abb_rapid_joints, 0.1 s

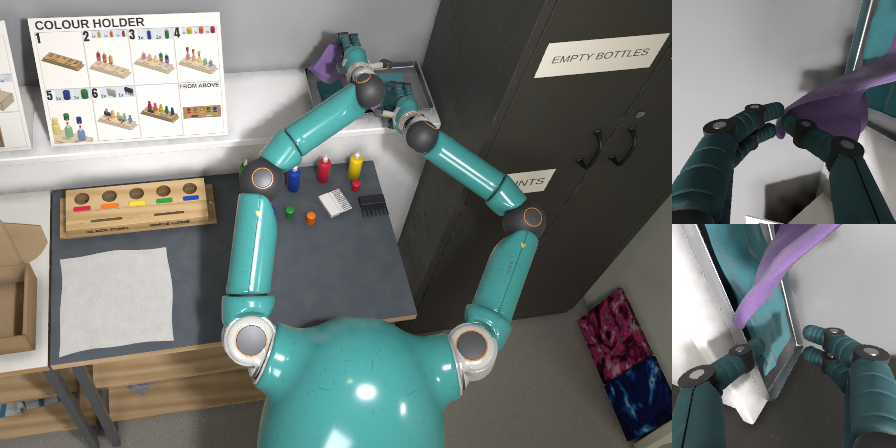R joints 132 58 -69 88 52 -63 68, 758 -74 236, 88 18 -43, 46 -9 88, 36, tips 0 -27 145, 12 26 147, -12 26 146. L joints 152 37 -84 55 -128 74 -115, 791 64 362, 92 19 -34, -33 -7 -94, 0, tips 0 6 144, 12 -8 146, -12 -14 146. Torso joints 271. Base. Camera -498 188 1526, 55 -8 -83, 2 -99 11
T_ROB_R: MoveAbsJ [131.6,57.8,-69.1,88.5,52.2,-63.4,68.1], vmax, fine, tool0;
T_ROB_R: g_MoveTo 36.1;
T_ROB_R: Set_thumb [0.0,-27.2,145.5];
T_ROB_R: Set_index [11.5,26.0,146.6];
T_ROB_R: Set_middle [-11.5,26.0,146.3];
T_ROB_L: MoveAbsJ [152.5,37.4,-84.3,55.3,-128.0,74.1,-115.0], vmax, fine, tool0;
T_ROB_L: g_MoveTo 0.0;
T_ROB_L: Set_thumb [0.0,5.5,143.8];
T_ROB_L: Set_index [11.5,-8.0,146.2];
T_ROB_L: Set_middle [-11.5,-14.3,145.7];
Set_torso [271.3];
Set_base [0.0,0.0,0.0];

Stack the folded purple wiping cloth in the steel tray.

T_ROB_R: MoveAbsJ [130.9,57.2,-69.1,90.4,48.4,-64.6,78.4], vmax, fine, tool0;
T_ROB_R: g_MoveTo 34.8;
T_ROB_R: Set_thumb [0.0,-26.2,145.5];
T_ROB_R: Set_index [11.5,25.0,146.6];
T_ROB_R: Set_middle [-11.5,26.1,146.2];
T_ROB_L: MoveAbsJ [152.5,37.3,-84.3,55.1,-127.9,74.1,-115.1], vmax, fine, tool0;
T_ROB_L: g_MoveTo 0.1;
T_ROB_L: Set_thumb [0.0,4.6,143.8];
T_ROB_L: Set_index [11.5,-5.9,144.9];
T_ROB_L: Set_middle [-11.5,-14.0,145.5];
Set_torso [272.2];
Set_base [0.1,-0.1,0.0];
